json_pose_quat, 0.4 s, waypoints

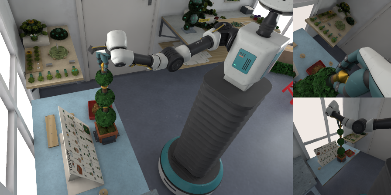R 590 -441 569, 0 -1 -100, -16 -99 1, 18, tips 15 28 125, 24 60 126, 6 62 125, -10 43 56, -22 42 51. Base. Camera 1036 241 1197, -53 -46 -71, -73 68 11
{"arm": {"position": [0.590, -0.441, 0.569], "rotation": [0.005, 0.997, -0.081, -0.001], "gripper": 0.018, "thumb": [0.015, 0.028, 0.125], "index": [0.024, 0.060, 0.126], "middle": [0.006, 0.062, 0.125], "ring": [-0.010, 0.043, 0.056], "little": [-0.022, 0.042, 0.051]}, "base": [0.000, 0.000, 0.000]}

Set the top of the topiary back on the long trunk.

{"arm": {"position": [0.590, -0.440, 0.568], "rotation": [-0.003, 0.980, 0.199, 0.000], "gripper": 0.033, "thumb": [0.014, 0.021, 0.124], "index": [0.023, 0.070, 0.125], "middle": [0.006, 0.071, 0.125], "ring": [-0.010, 0.040, 0.059], "little": [-0.022, 0.042, 0.054]}}
